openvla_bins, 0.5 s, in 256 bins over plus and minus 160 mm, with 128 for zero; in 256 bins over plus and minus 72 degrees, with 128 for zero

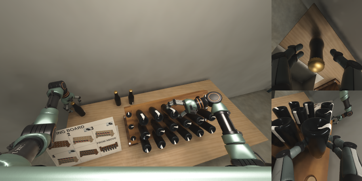R 215 127 635, -88 33 35, -43 -86 -26, 47, tips 0 -32 145, 12 31 147, -12 32 146. L -482 124 813, 0 63 78, 51 -67 54, 73, tips 0 46 145, 12 -45 147, -12 -44 147. Base. Head 0 52. Camera 862, 0 -62 -79

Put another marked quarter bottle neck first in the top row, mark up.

126 126 137 128 128 128 65 128 128 128 128 128 128 128 128 128 128 143 146 128 128 128 61 128 116 128 128 142 128 128 142 128 128 128 128 128 128
